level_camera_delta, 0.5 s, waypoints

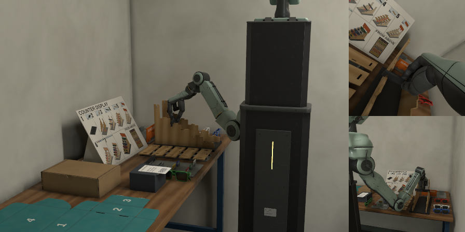R 0 514 2308, -7 100 7, -90 -9 43, 0, tips 20 44 148, 32 61 150, 8 65 150, -14 52 67. Base. Camera 656, 0 21 98, 100 1 0

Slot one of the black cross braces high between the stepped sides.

R499502498503500499499t504524490i495483492m500491495r500500500 B500500500
